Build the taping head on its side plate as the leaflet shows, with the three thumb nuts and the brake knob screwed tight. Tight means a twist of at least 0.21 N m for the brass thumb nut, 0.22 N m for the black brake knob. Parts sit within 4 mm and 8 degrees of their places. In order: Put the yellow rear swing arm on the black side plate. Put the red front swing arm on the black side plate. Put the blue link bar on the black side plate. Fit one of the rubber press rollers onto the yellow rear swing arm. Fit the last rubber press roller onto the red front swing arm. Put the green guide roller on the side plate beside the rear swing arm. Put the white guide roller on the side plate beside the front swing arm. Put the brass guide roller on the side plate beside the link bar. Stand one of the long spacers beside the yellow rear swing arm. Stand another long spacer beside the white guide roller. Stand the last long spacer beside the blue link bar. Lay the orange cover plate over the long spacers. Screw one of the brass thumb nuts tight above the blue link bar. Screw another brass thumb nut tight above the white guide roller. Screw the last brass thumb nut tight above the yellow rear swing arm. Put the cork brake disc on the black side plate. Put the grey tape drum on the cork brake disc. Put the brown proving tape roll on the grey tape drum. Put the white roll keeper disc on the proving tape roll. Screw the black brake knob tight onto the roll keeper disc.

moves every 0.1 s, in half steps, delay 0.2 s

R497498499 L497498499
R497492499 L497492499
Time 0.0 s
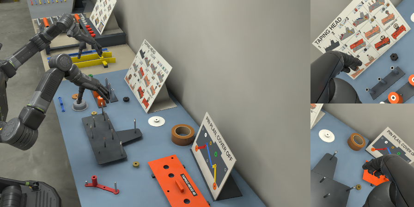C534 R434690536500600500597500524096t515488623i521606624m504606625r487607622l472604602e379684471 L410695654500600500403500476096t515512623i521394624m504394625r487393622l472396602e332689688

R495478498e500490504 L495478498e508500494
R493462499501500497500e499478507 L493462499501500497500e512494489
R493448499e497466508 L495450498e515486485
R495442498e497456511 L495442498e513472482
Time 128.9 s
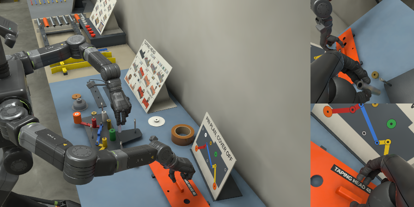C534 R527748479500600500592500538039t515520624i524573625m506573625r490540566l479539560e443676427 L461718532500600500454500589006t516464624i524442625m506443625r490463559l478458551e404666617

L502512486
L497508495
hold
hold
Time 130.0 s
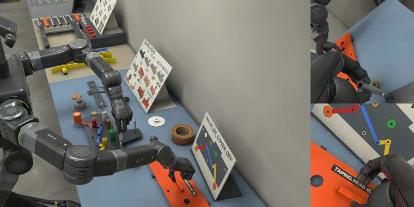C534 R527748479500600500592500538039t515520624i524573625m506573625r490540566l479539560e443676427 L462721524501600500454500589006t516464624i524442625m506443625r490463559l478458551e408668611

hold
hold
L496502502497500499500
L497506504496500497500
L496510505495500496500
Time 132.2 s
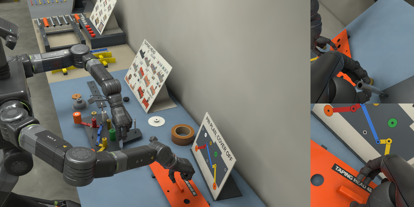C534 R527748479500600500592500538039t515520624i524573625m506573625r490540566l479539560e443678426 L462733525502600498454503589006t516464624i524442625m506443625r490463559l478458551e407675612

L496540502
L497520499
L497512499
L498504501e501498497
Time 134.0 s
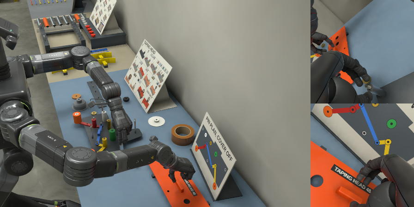C534 R527748479500600500592500538039t515520624i524573625m506574625r490540566l479539560e443678426 L462737526503600498453503588017t516469624i524437625m506437625r490463559l478459551e407678613

L467488641501464502500r500498503l500500503e427470599
L467496644501464502500r500498503l500500502e420484593
L468498643501464502500e416486585
L466500642501464502500
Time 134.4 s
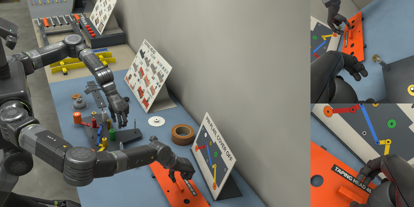C534 R527748479500600500592500538039t515520624i524573625m506573625r490540566l479539560e443678426 L457728549503600499434503575041t515481624i524425625m506425625r490461564l478460557e397669629

L467498644501464502500l501500501
L467498644501464502500
L467500644501464502500e400500554
L467500644501462502500l500501501e400498545
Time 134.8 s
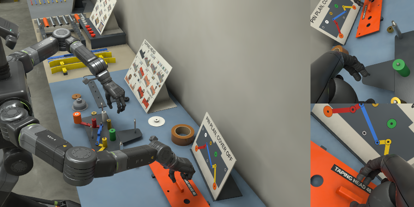C534 R527748479500600500592500538039t515520624i524573625m506573625r490540566l479539560e443678426 L452728574503600499419503559042t515482624i524425625m506424625r490460566l478460558e378668646

L467498644501464502500e404502536
L468498643501464502500e406504527
L468498645501464502500
L467498644501464502500
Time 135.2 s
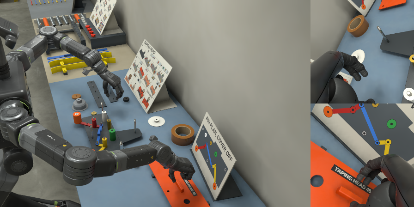C534 R527748479500600500592500538039t515520624i524573625m506573625r490540566l479539560e443678426 L445728606502600500406502534042t515482624i524425625m506424625r490460566l479461560e358669655

L468498645501462502500
L467498641501464502500
L470498633500466500500e448504504
L472500623500468500500e459502503
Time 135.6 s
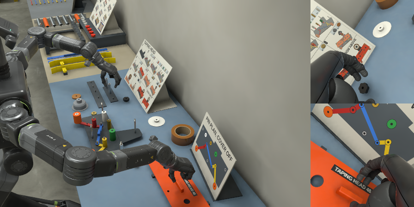C534 R527748479500600500592500538039t515520624i524573625m506573625r490540566l479539560e443678426 L438728635501600500400501509042t515482624i524425625m506424625r490460566l479461560e341671659

L474510606500472500500e469504501
L477520591501476502500e482508500
L484532565501480502500e491506500
L490540541502484499500
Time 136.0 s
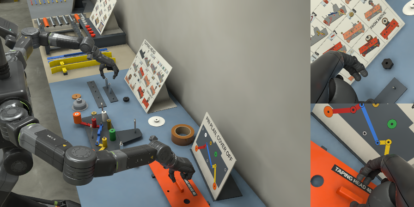C534 R527748479500600500592500538039t515520624i524573625m506573625r490540566l479539560e443678427 L433730658500600500401500488042t515482624i524425625m506424625r490460566l479461560e332672659

L493542522
L496532509
L498518501
hold
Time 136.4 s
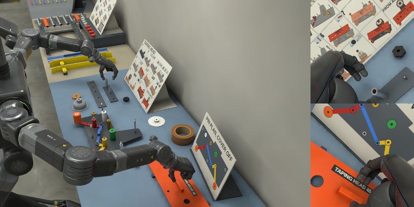C534 R527748479500600500592500538039t515520624i524573625m506573625r490540566l479539560e443678426 L431737666500600500402500479042t515482624i524425625m506424625r490460566l479461560e330673659

L499498498500500500500
hold
hold
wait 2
L499498498
